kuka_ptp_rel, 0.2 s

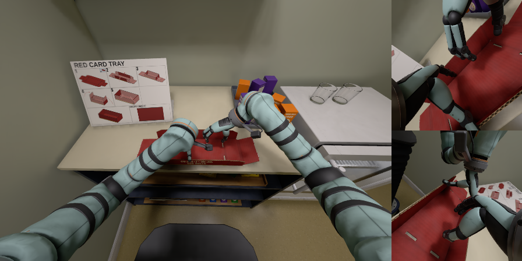R joints 49 35 -26 104 111 -103 -2, 459 -73 81, 1 6 -100, 2 100 6, 51, tips 13 10 105, 18 71 106, 3 74 105. L joints 45 13 -38 116 70 -148 113, 444 30 49, -8 0 -100, -100 0 8, 81, tips 14 32 88, 18 -90 104, 4 -134 79. Torso joints 234. Base. Head 1 42. Camera 147 1 505, 65 1 -76, 2 -100 0

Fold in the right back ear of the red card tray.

R: PTP_REL {A1 -3.66, A2 -0.13, A3 6.97, A4 -1.17, A5 1.99, A6 3.49, A7 -6.28}
R: GRIP(43.3)
R: SET_thumb({thumb_x 0.0, thumb_y -1.2, thumb_z 0.6})
R: SET_index({index_x 0.0, index_y -0.2, index_z 0.0})
R: SET_middle({middle_x 0.3, middle_y -0.3, middle_z 0.1})
L: PTP_REL {A1 -0.01, A2 -0.01, A3 0.06, A4 0.06, A5 0.07, A6 -0.11, A7 0.04}
L: SET_middle({middle_x 0.1, middle_y -1.5, middle_z -3.6})
